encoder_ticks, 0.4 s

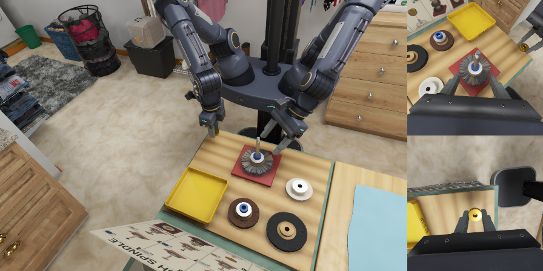R joints -1 40 27 99 -41 61 -41, 458 -81 70, 0 0 -100, -100 0 0, 29. L joints -6 19 -4 116 18 22 117, 483 135 117, 40 -41 -82, -71 -71 0, 70. Torso joints 511. Base. Camera 1016 240 752, -56 -38 -74, -44 89 -12
2040,2504,2352,3171,1579,2739,1584,29,1984,2261,1998,3366,2247,2300,3384,70,511,0,0,2048

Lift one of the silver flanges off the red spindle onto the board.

2040,2504,2352,3170,1579,2740,1583,1,1983,2276,2000,3359,2250,2293,3384,64,511,0,0,2048
